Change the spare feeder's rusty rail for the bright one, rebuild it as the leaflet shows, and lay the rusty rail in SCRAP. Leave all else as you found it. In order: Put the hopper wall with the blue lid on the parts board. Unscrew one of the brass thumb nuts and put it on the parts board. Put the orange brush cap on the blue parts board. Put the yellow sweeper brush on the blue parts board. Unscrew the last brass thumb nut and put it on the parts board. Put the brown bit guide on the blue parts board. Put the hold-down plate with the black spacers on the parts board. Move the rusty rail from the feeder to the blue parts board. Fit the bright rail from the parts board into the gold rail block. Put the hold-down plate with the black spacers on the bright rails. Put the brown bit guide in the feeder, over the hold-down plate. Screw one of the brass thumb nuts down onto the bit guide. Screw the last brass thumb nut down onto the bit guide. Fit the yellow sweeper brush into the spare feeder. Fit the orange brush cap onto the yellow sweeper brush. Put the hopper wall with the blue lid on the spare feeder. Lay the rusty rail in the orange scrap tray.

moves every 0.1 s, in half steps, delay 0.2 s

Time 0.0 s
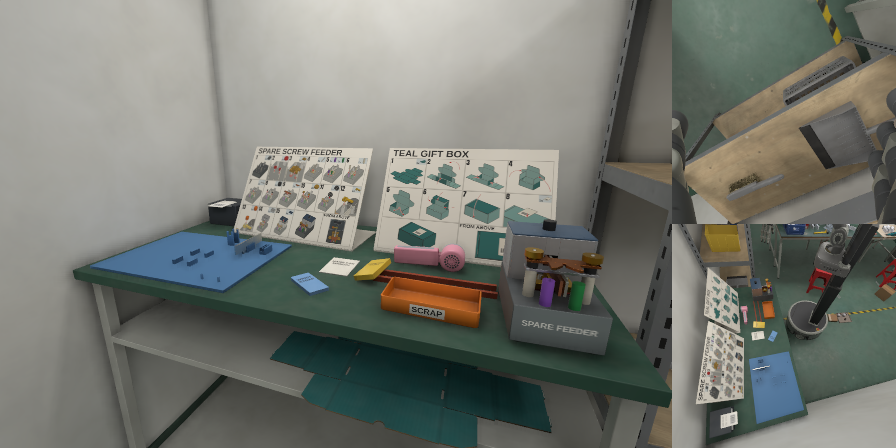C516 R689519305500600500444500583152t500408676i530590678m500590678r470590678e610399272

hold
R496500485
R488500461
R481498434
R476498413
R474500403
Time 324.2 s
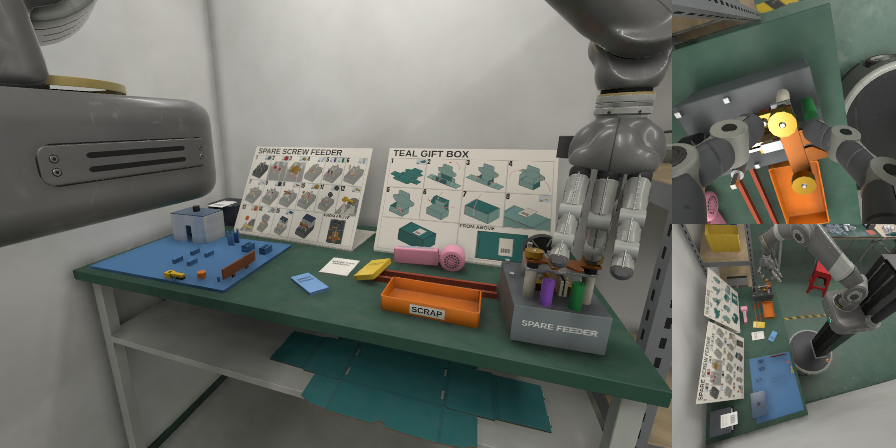C516 R594542368501600500436500423031t500471676i530624658m500526678r470621660e510420369

R430488521499464501500r500504496
R407498530499454501500r500501499
R399500533500450500500
R399500533500450500500
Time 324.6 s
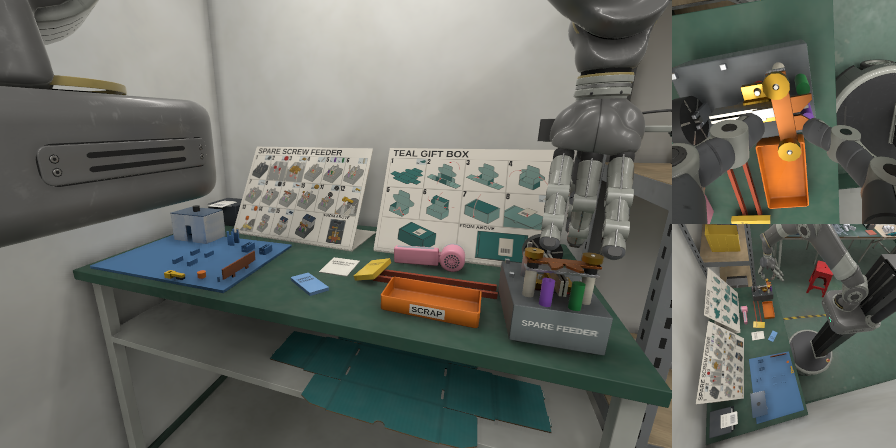C516 R585537371500600500450500414031t500471676i530625657m500526678r470625657e504411369

R400500531499450501500
R400500531499450501500
R400500531499450501500
R400498531499450501500
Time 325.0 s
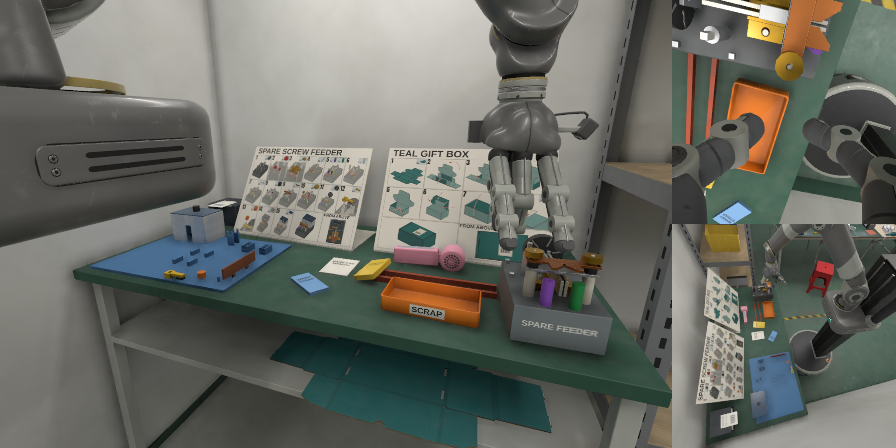C516 R562537378501600500487501401031t500471676i530625657m500526678r470625657e491400368

R400498531499450501500
R400500531499450501500e460470481
R400500531501452501500e463474481
R401500530501452501500e462478488
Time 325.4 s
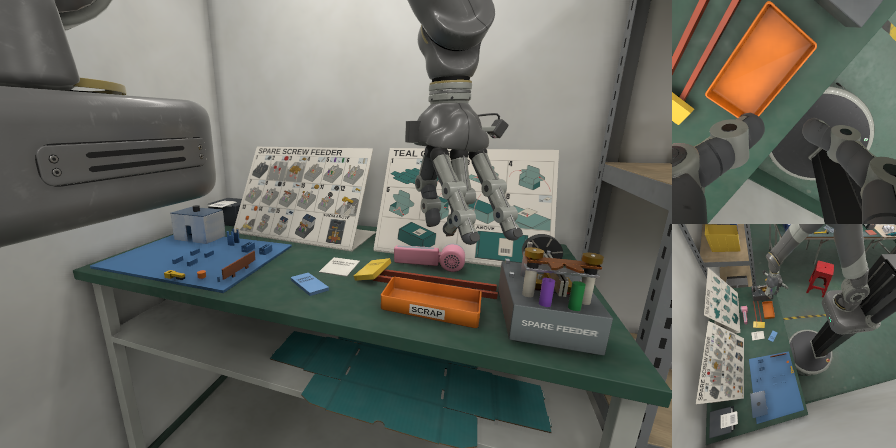C516 R540537385501600500526500403031t500471676i530625657m500526678r470625657e480392365

R400500531499450501500e462482491
R399500533499450501500e462484494
R400500531500450503500
R400500531500450503500
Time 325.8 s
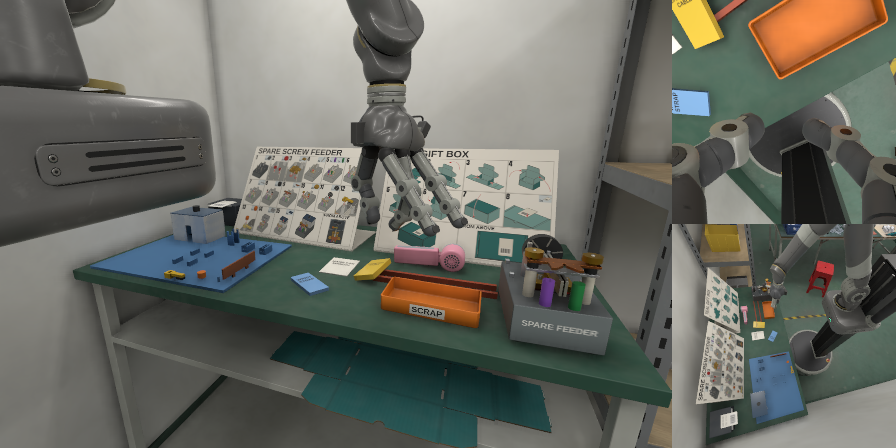C516 R515537394501600500565499424031t500471676i530625657m500526678r470625657e468386362

R400500531500450500500
R400500531500450500500
R402500533500450503500
R402500533500452503500
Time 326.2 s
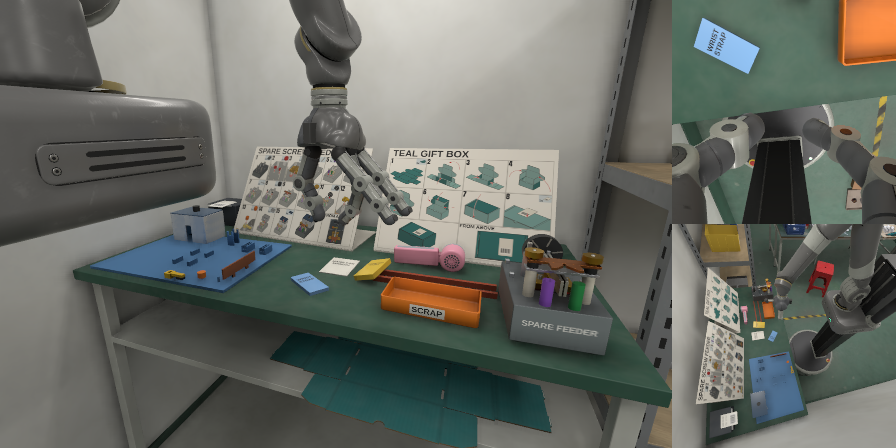C516 R493537401501600500589499454031t500471676i530625657m500526678r470625657e460383361

R402500533500450500500
R400500531500450500500
R401504530501450501500
R404512530500450503500
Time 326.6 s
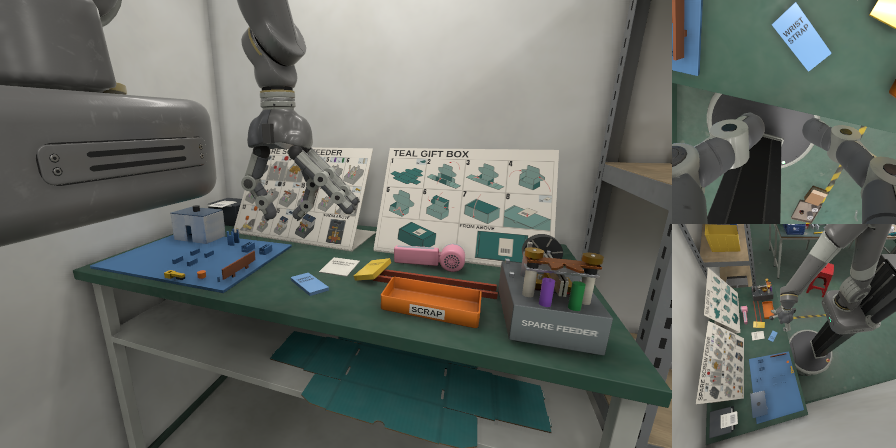C516 R470537408501600500600499492031t500471676i530625657m500526678r470625657e451383363

R407524530499450501500
R410536530500452500500
R413546527501450501500
R417552525501450501500
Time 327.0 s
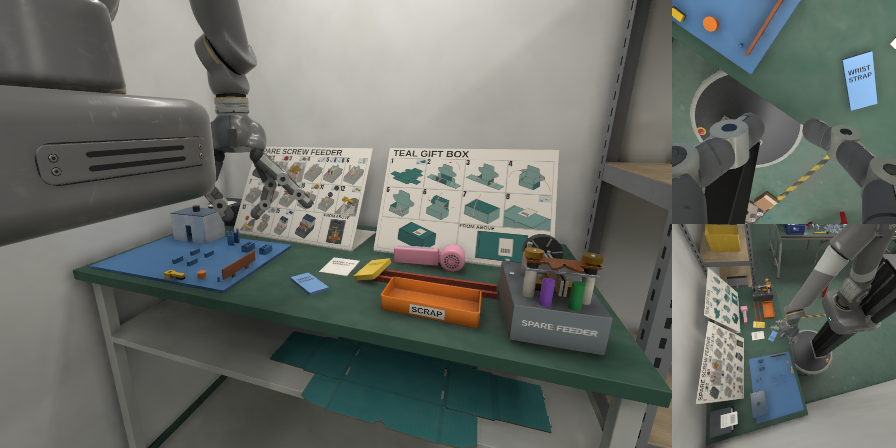C516 R452540415501600500597499526031t500471676i530625657m500526678r470625657e446385367

R418556524500450503500
R417558525501450501500
R418558527501450501500
R418556527501452501500
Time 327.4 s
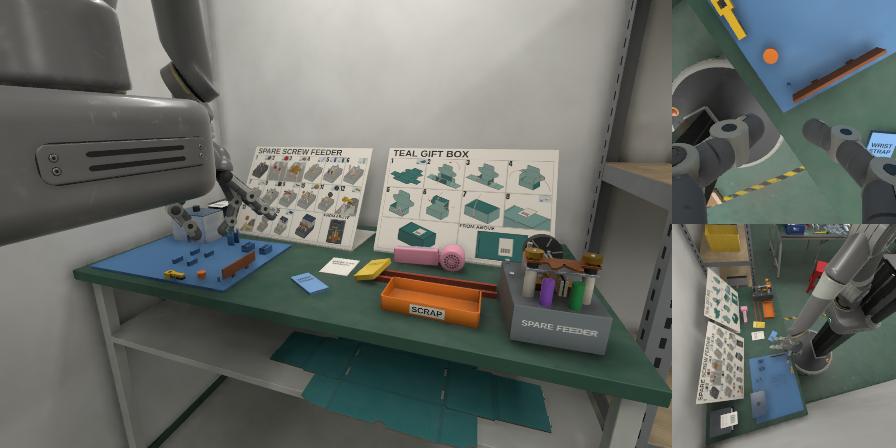C516 R430553421500600499576500565031t500471676i530625657m500526678r470625657e437396383

R421552524501454501500
R430546521501458501500
R449534515501470501500
R470522510501482501500e488522516
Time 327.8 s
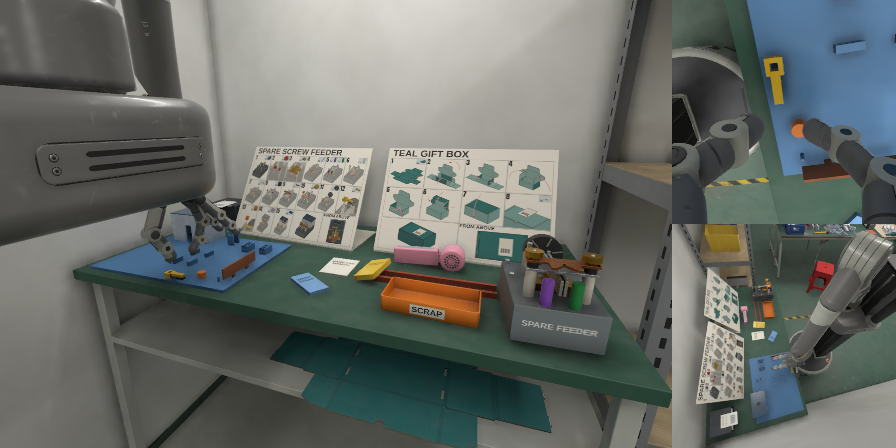C516 R412566427500600499547500588031t500471676i530625657m500526678r470625657e428407393

R487508504e499510507
Re501502501
R501498499500500500500
hold
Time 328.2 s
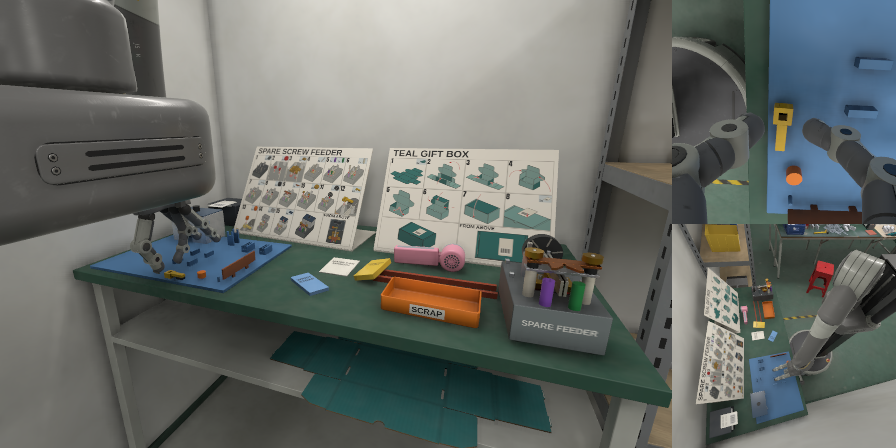C516 R406570429500600500536500593031t500471676i530625657m500526678r470625657e426410395

hold
R500516500500504500500
R500530500501508499500
R500528500
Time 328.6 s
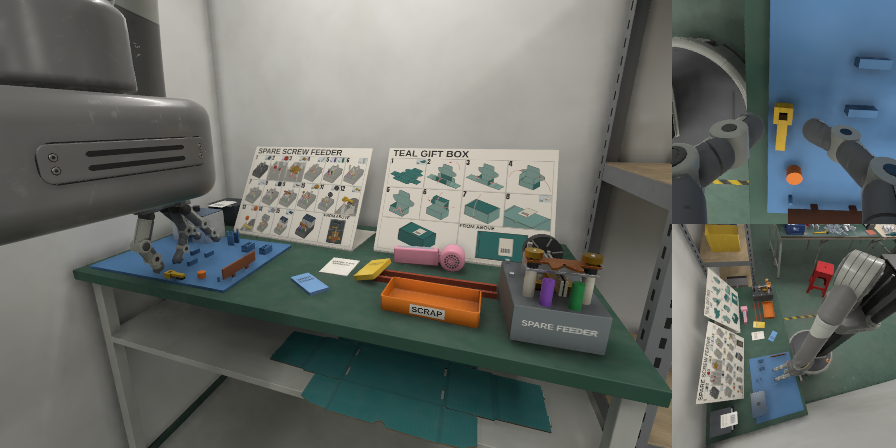C516 R407570429500600500536500593031t500471676i530625657m500526678r470625657e426410395

R500520500
R501510499
hold
Rm500501501
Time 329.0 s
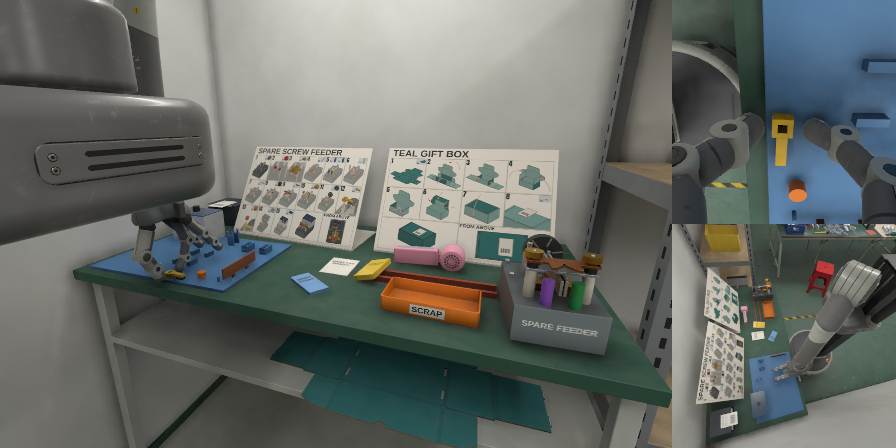C516 R407576429501600500539500592031t500471676i530625657m500525677r470625657e423414397

hold
Rt500505500m500498501
Rt500506500m500496501
Rt500506500
R500502497499500501500t500506499m500495500
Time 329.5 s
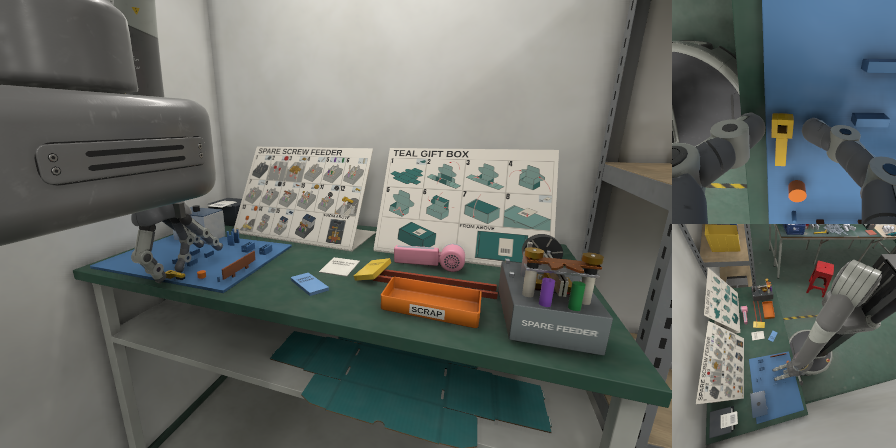C516 R407576429501600501539499592029t500473676i530625657m500525678r470625657e423414397

R500504497t500506500m500494500
Rt500506500
Rt500505500m500494500
Rt500506500m500493500
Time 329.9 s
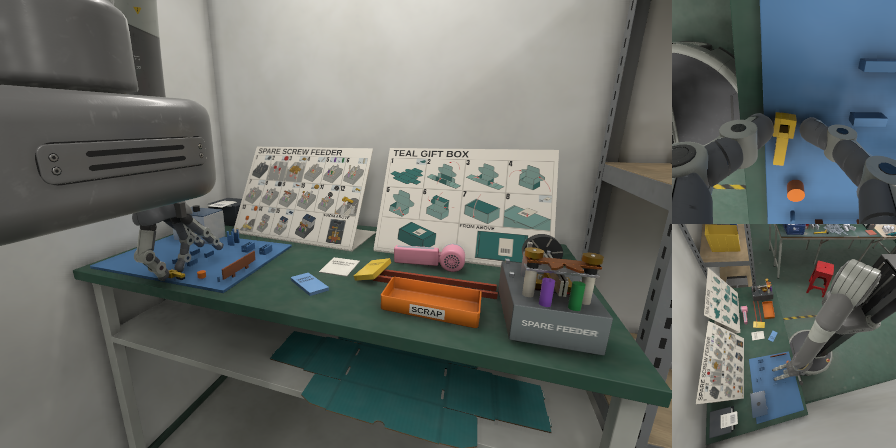C516 R407575430500600501539499592020t500480676i530625657m500523679r470625657e423414397

Rt500506500m500493499
Rt500502499m500495498
Rt500504498i500497503m500491497r500496503
Rt500504497i500493506m500489496r500493506
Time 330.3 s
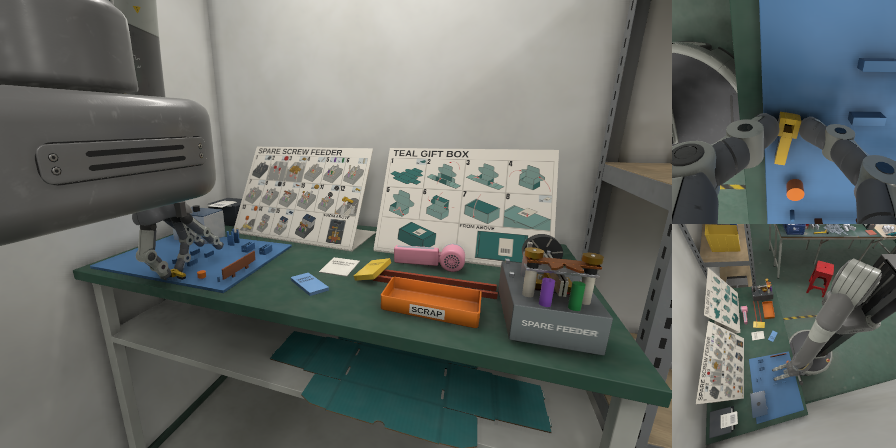C516 R407575430500600501539499592016t500484677i530625657m500523680r470625657e423414397

Ri500493506m500490497r500493506
Ri500492506r500492506
R500502497i500492506r500492506
R500492497i500492506r500492506
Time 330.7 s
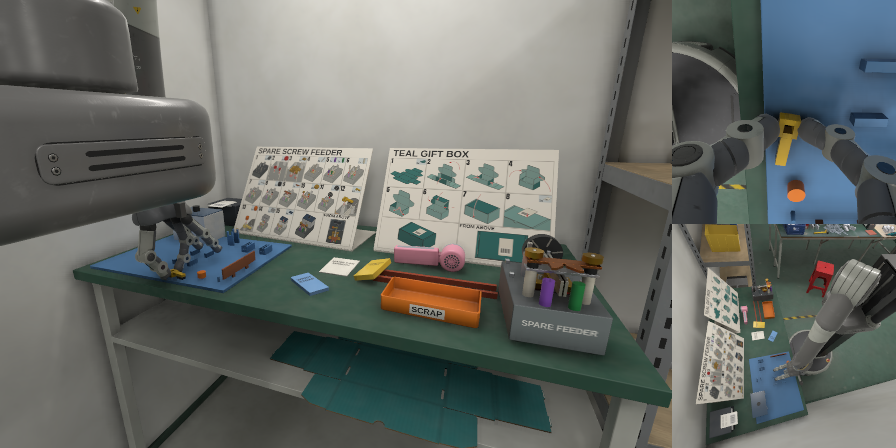C516 R407575429500600501539499592015t500484676i530619662m500522678r470618662e423414397

R500478497i500492505r500492505
R501458499i500494504r500492505
R507442498
R531438494i500495503m500492498r500494503
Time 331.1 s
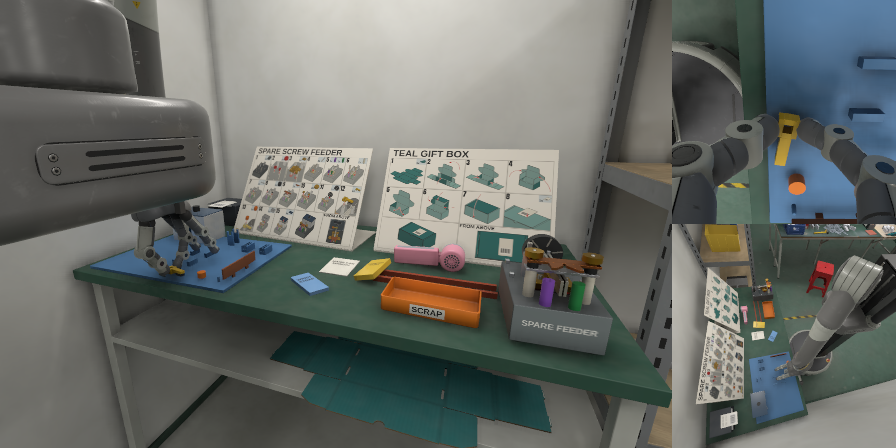C516 R407571429500600500539500592014t500484675i530608670m500521678r470607670e425410395

R559440488
R579444485
R590448482i500498501r500498501
R593452482499498499500
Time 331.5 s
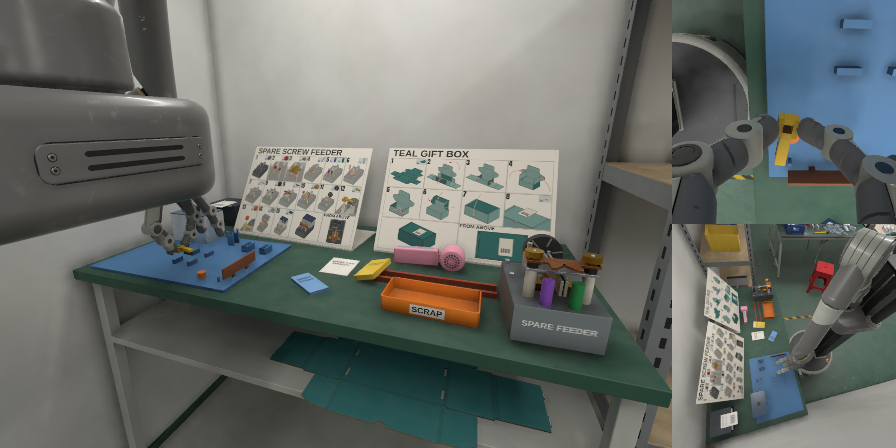C516 R418557427500600501539499592014t500484675i530603672m500521679r470601673e435399386

R594452483
R594452483i500498501
R596456481e566470449
R597464480e561478454
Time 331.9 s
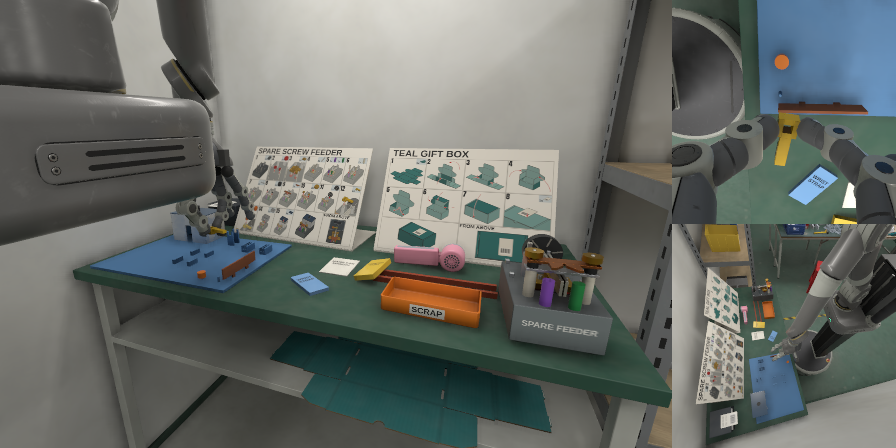C516 R436547423500600501538499592014t500484675i530602673m500521679r470600673e446392379

R600472480499498501500e550482460
R600484480e548490468
R603492480e548498477
R606496480499500499500e548500479
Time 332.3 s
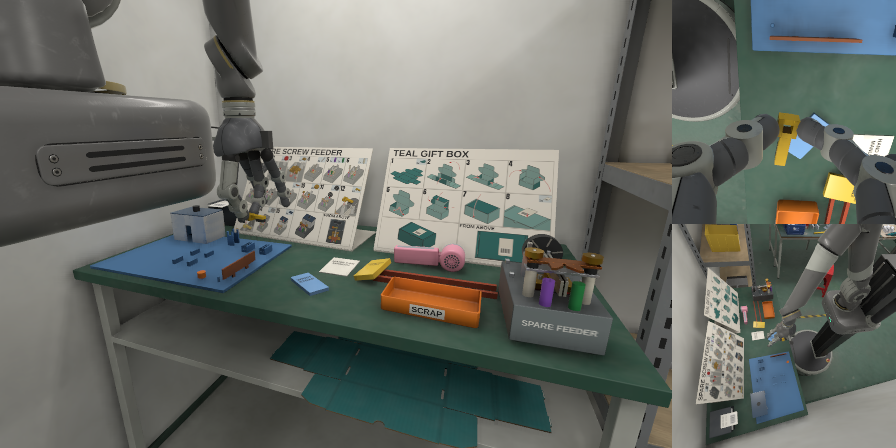C516 R458540418499600501537500593014t500484675i530601674m500521679r470600673e459386368

R607498481
R606498480
R606498480
R606498480501498499500
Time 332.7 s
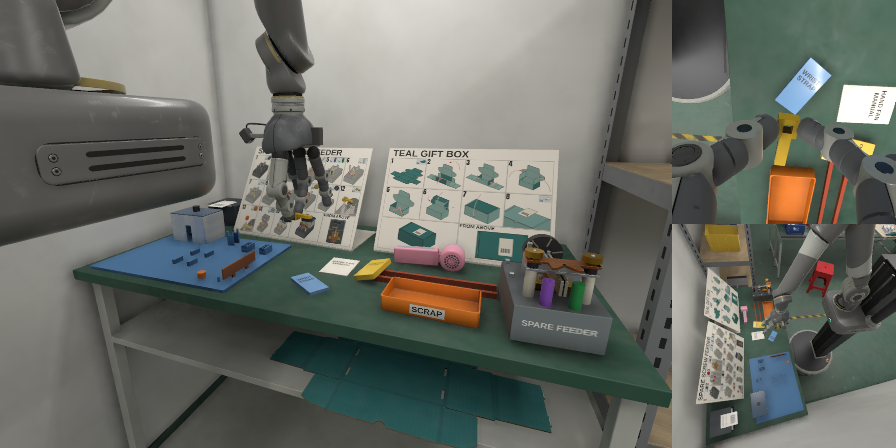C516 R485539413499600500537500593014t500484675i530601674m500521679r470600673e473387361

R606498477
R604498479
R606498480
R606498480499498499500
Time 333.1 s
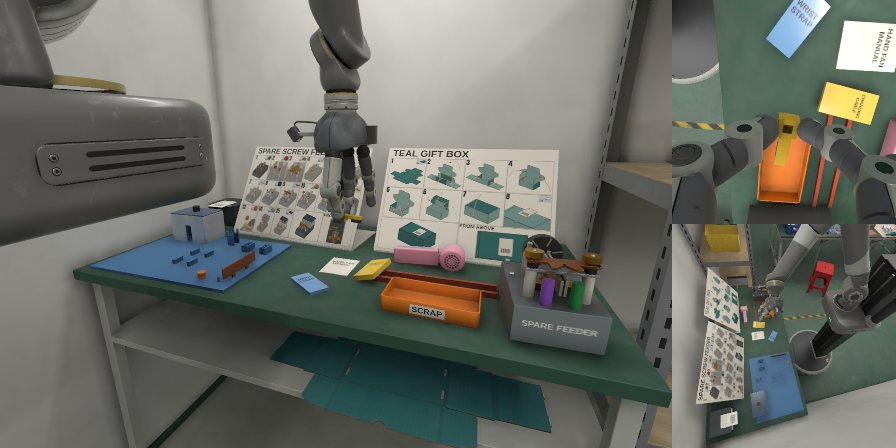C516 R506539408500600501536500593014t500484675i530601674m500521679r470600673e480388357

R606498480
R606498480
R604498479
R604496479
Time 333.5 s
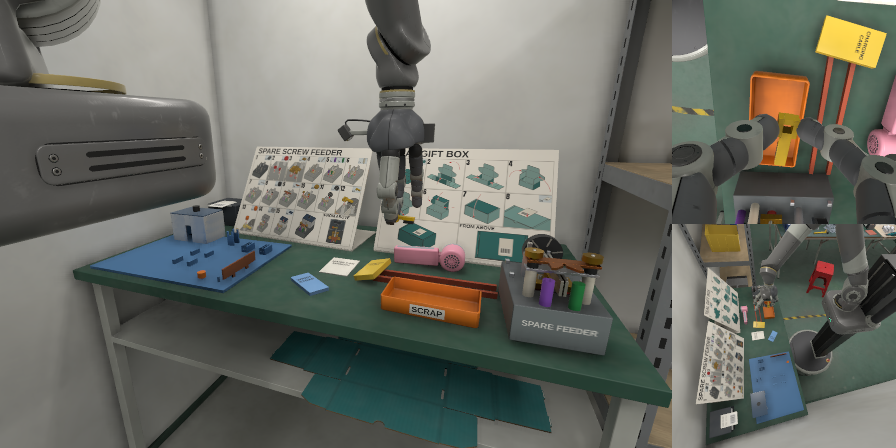C516 R532538403500600500535500594014t500484675i530601674m500521679r470600673e494393353

R604496479
R604498479
R600500480501498499500
R585502484503498494500
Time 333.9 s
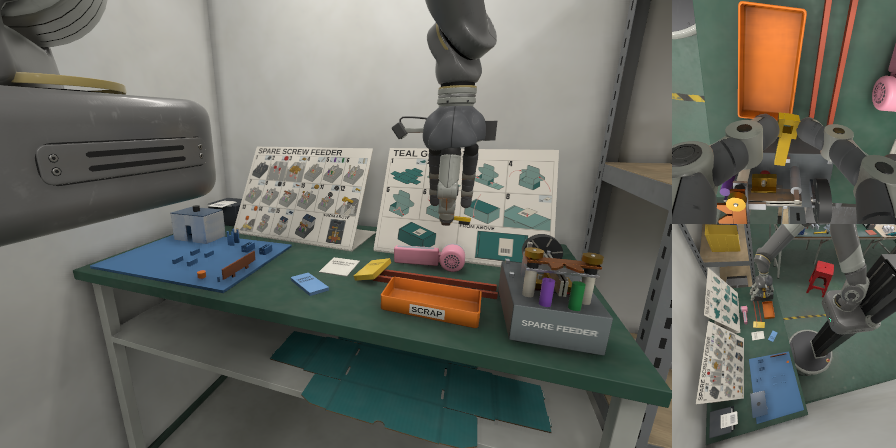C516 R555537398500600500535500594014t500484675i530601674m500521679r470600673e504400350

R568504488504500490500e525518485
R552510489507500484500
R544514489510500481500
R541518489510500479500
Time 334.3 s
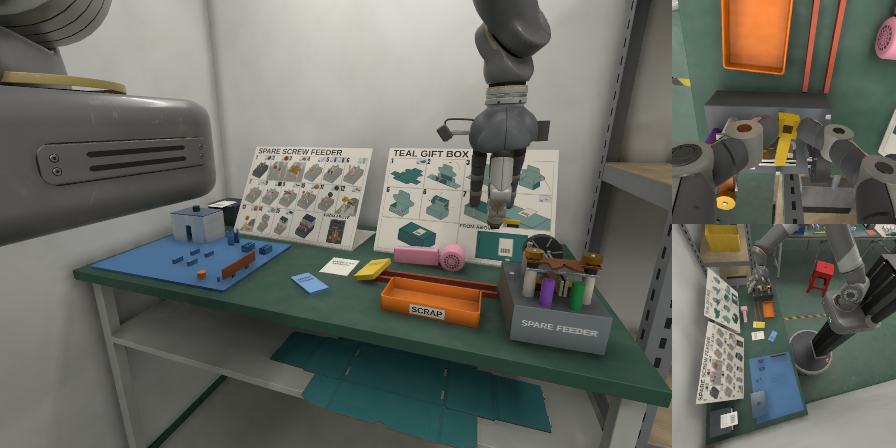C516 R571538395504600502534497594014t500484675i530601674m500521679r470600673e509404347

R539518491511500477500
R532516492510500479500
R527512492508500483500
R514506497
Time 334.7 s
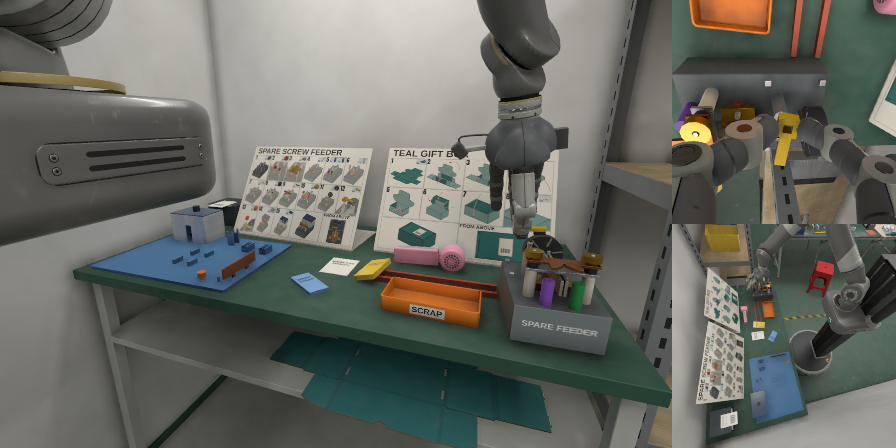C516 R581543392521597510533484593014t500484675i530601674m500521679r470600674e511404346

hold
R500500500
hold
R499502499500496497500
R499508496500484494500
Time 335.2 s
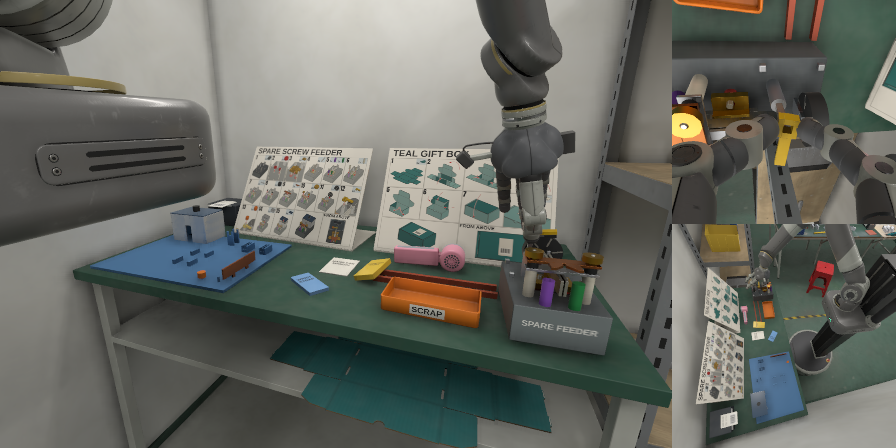C516 R583543392525596512532480593014t500484675i530601674m500521679r470600674e511405345

R497514492500474492500
R498512493500482494500
R499508499
R501504501
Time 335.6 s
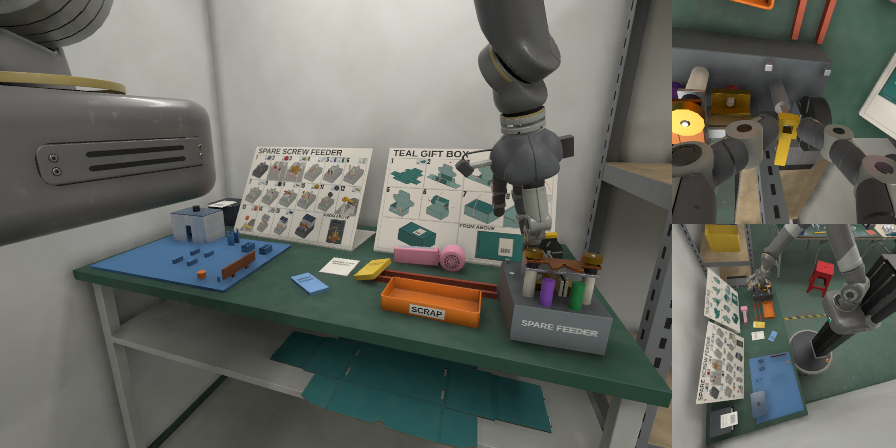C516 R583546391527595515519480596014t500484675i530601674m500521679r470600674e511405344

R501504501500500500500
R504504501499500501500
R506504503497500506500
R506504506493500516500
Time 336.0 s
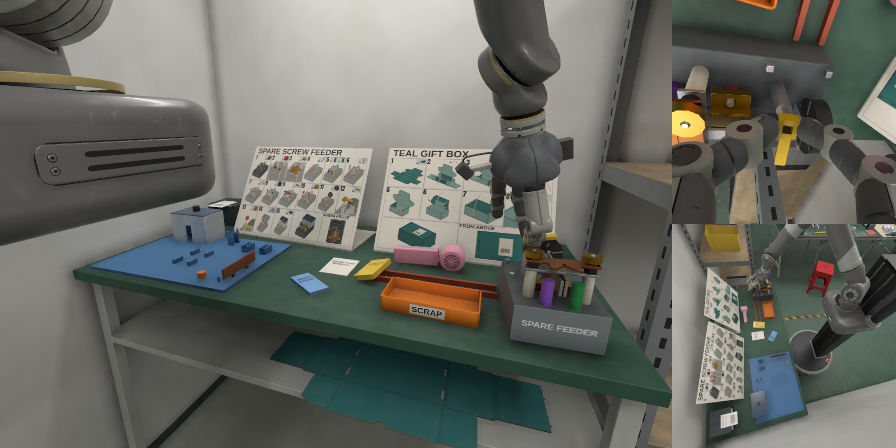C516 R583546391527595515518480596014t500484675i530601674m500521678r470600674e512405343

R506504503490500521500
R504500501493500516500
R501500501
hold
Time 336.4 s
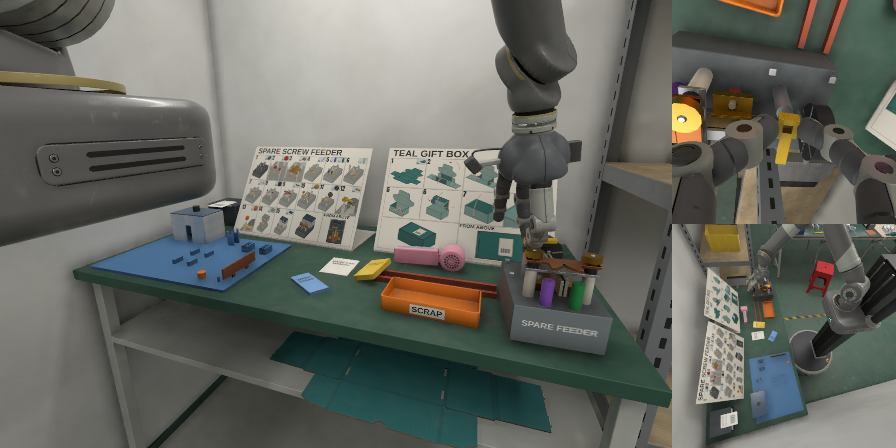C516 R584547391515598510519487597014t500484675i530601674m500521679r470600674e517410342

hold
R503502503490502513500
R506506506481504523500
R504512504486504517500
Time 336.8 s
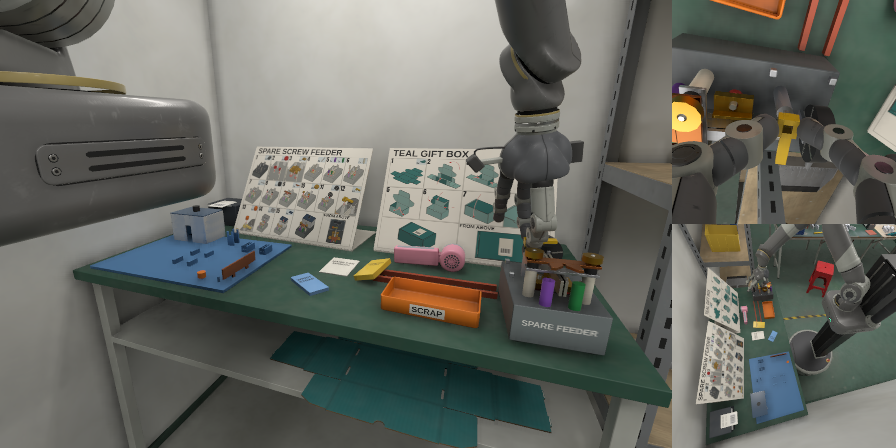C516 R584547392511599507521491597014t500484675i530601674m500521679r470600674e518412343

R501514501
R499510499
R500508500
hold
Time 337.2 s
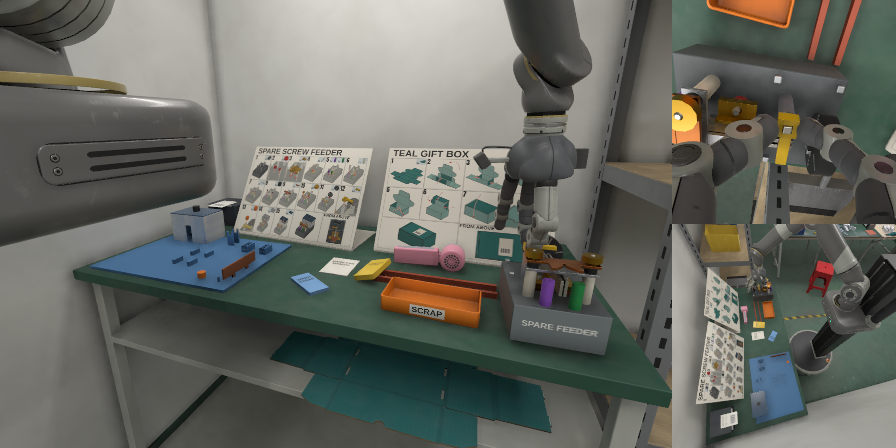C516 R584550392504600501523498597014t500483675i530601674m500520679r470600674e521417346

R500502500
hold
hold
Rt500503499i500499500m500494498
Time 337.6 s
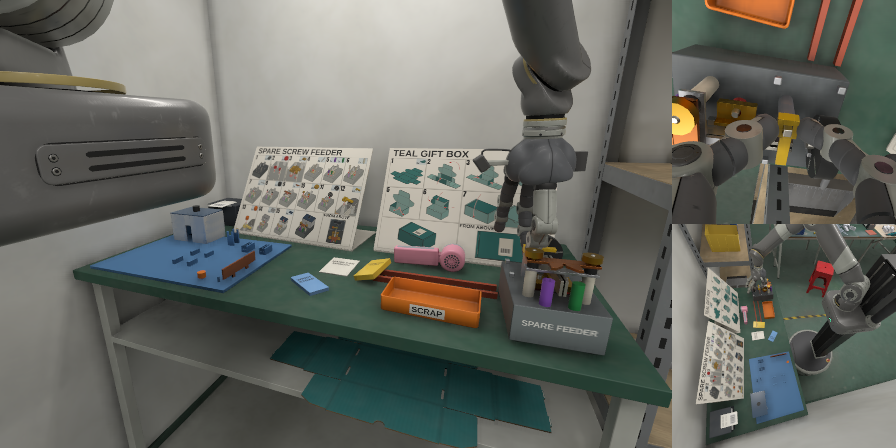C516 R584550392504600501523498597014t500484675i530601674m500520679r470600674e521418346

Rt500501500m500498500
Rt500499500i500501500m500501500
Rt500498500i500501500m500502500
Rt500496500m500503500
Rt500495500m500504500
Rt500495500i500501499r500502499
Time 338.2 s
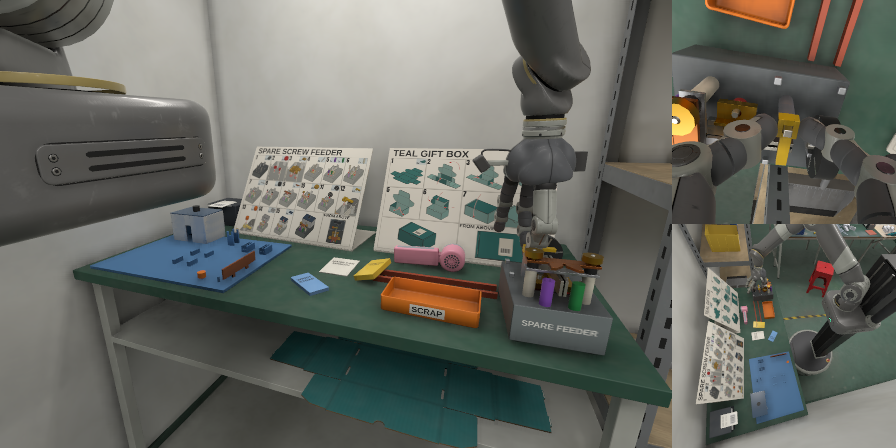C516 R584550392504600501523498597017t500482676i530601674m500522679r470600674e521418346

Rt500495500i500512492m500500499r500513493
Ri500516490m500498499r500518489
Ri500516489r500516489
R500498500i500513490r500510492
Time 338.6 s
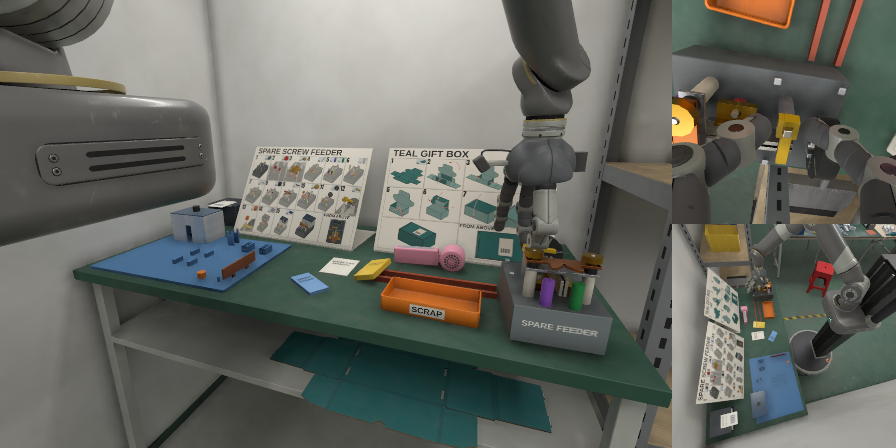C516 R584550392504600501523498597025t500476676i530610668m500524678r470611668e521418346

R500490500i500506495r500508493
R500482500i500509492
R500474500i500505496
R499468499i500504496r500502498
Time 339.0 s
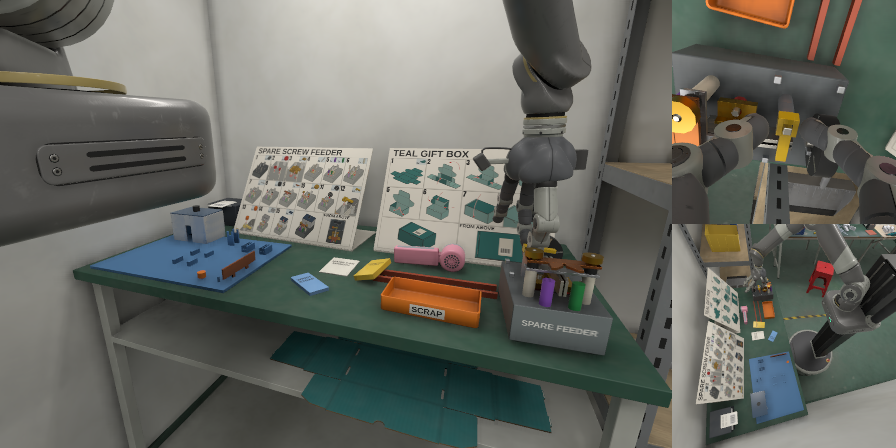C516 R585548392504600501523498597025t500475676i530621660m500523678r470623659e520416346

R500466500
R497466503
R483468503499500504500i500501499
R465472508497500509500
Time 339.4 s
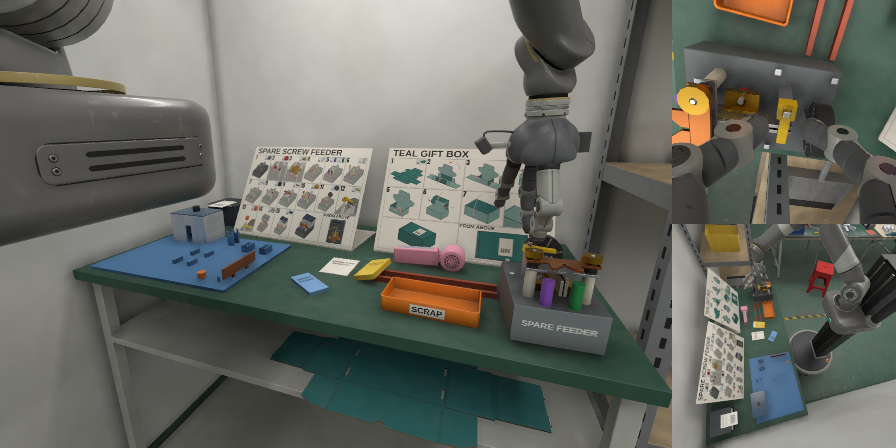C516 R584541392504600501523498597025t500475676i530624657m500523678r470624657e518412345

R434484514
R407496518500502503500
R394500520500504500500
R393500522
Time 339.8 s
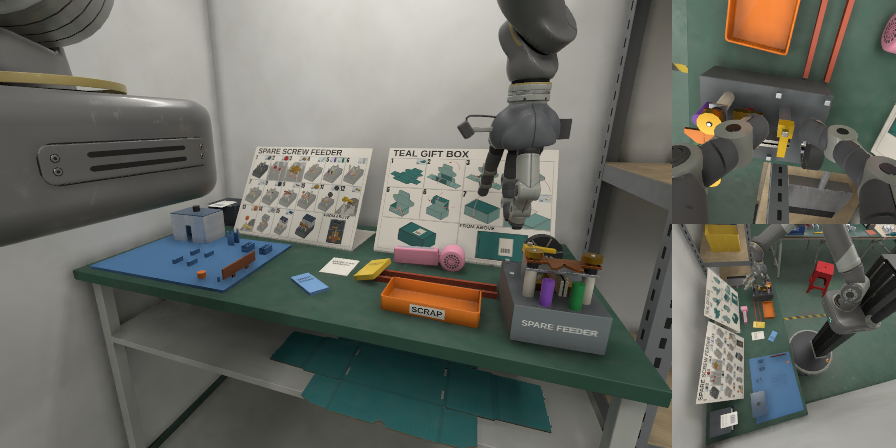C516 R570537395500600500523499597025t500475676i530625657m500523678r470624657e511405346

R393500522499502501500
R394500520499502501500
R394500520
R394500520500502503500
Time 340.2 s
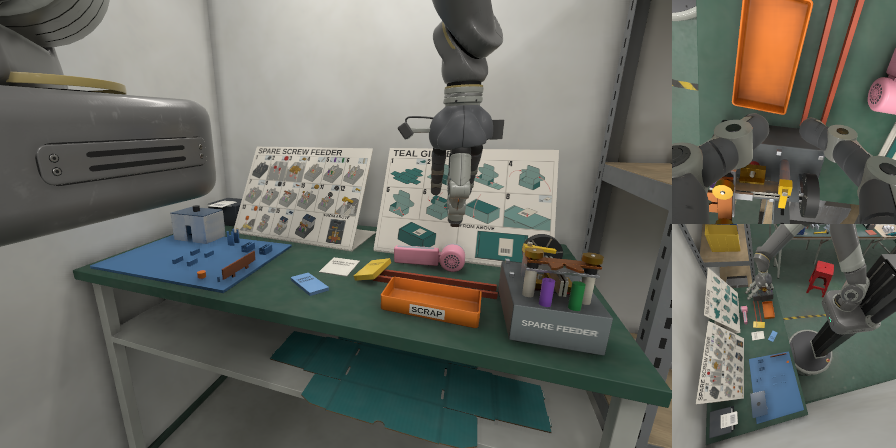C516 R550537399501600500525500597025t500475676i530625657m500523678r470624657e503398348

R396500521500504503500e459478511
R396500521e458480512
R393500522500502500500e455480515
R393500522
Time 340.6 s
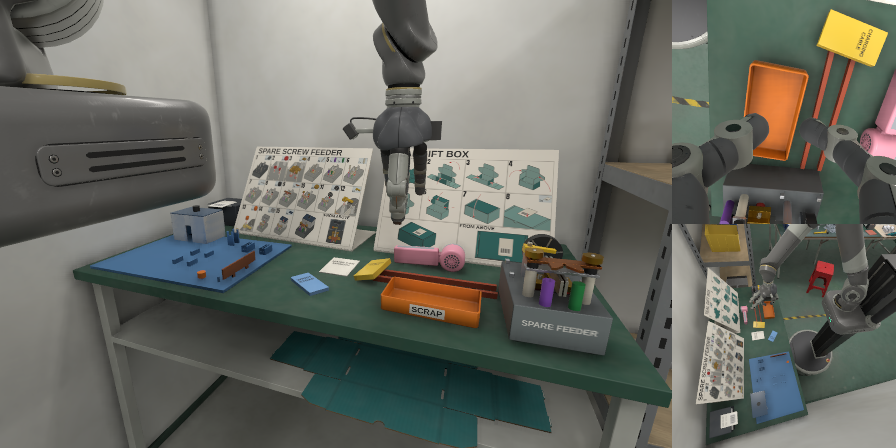C516 R526537404500600500528500596025t500475676i530625657m500523678r470624657e493392352

R396500521499502501500
R396500521
R394500520501502501500
R394500520501502501500
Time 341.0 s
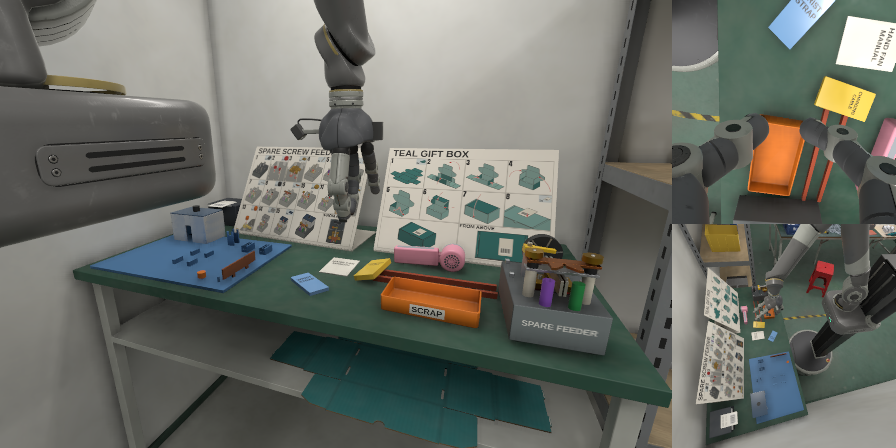C516 R503537409501600500529500596025t500475676i530625657m500523678r470624657e482388356

R394500520499502501500
R396500521499502501500
R396500521500502500500
R396504519500502500500
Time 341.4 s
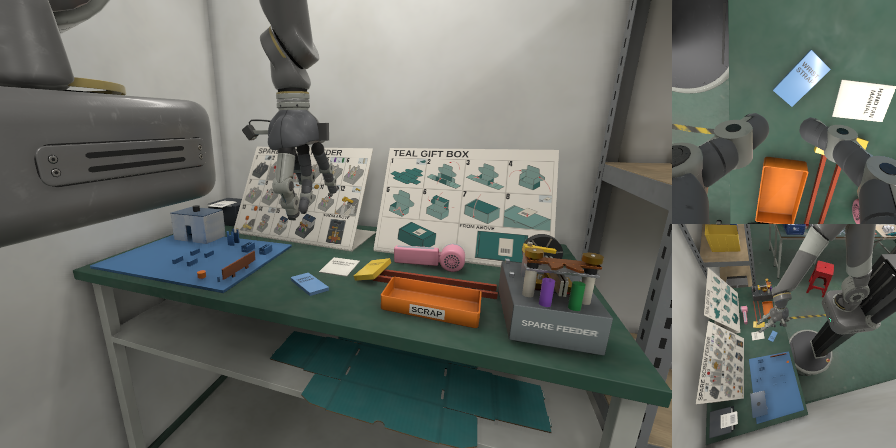C516 R476537415500600500531500595025t500475676i530625657m500523678r470624657e468386362

R400516520501502501500
R407530518501502501500
R417548517500502503500
R424564515500502503500
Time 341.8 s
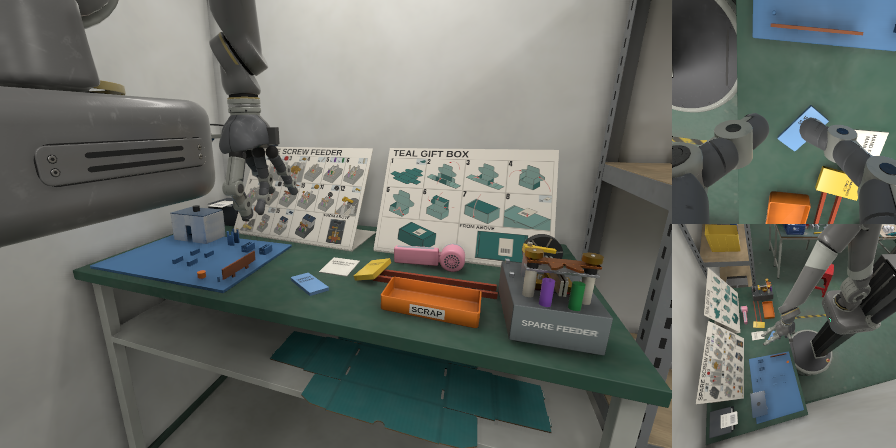C516 R456540419501600500533500595025t500475676i530625657m500523678r470624657e461386366

R427572515500502500500
R428576514501502499500
R431576514503502500500
R438570512501502501500
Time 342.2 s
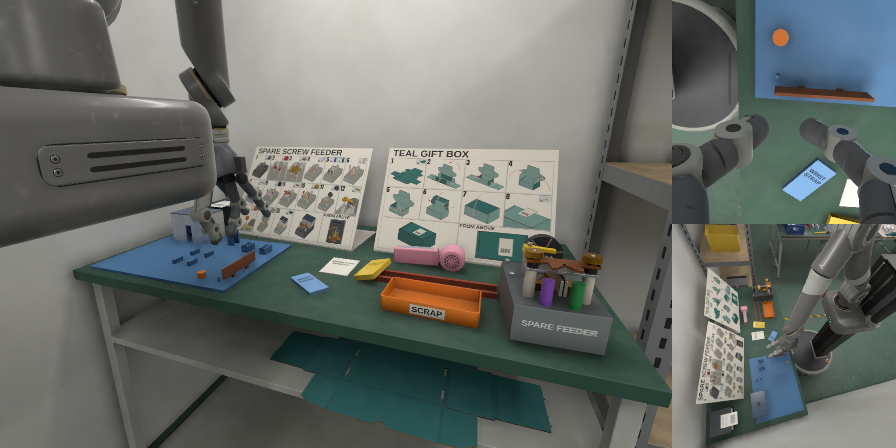C516 R437557423501600499535501594025t500475676i530625657m500523678r470624657e448398385

R452554509501502501500
R468536505
R483516503
hold
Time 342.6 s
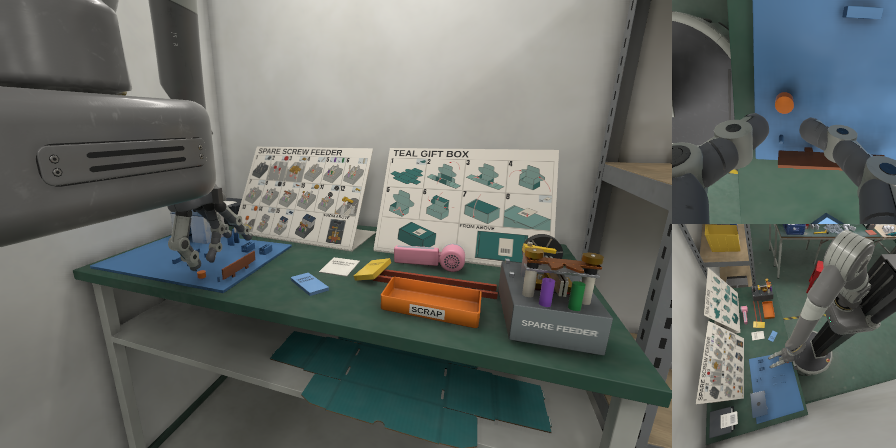C516 R426569425500600499536501593025t500475676i530625657m500523678r470624657e438407394

hold
hold
hold
hold
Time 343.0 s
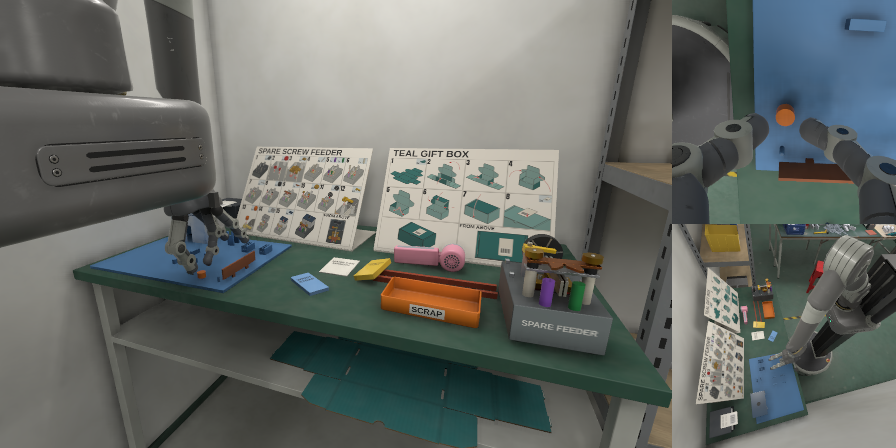C516 R425570426500600500536500593025t500475676i530625657m500523678r470624657e438408395

R500516500
R500530503
R500528503
R500520500
hold
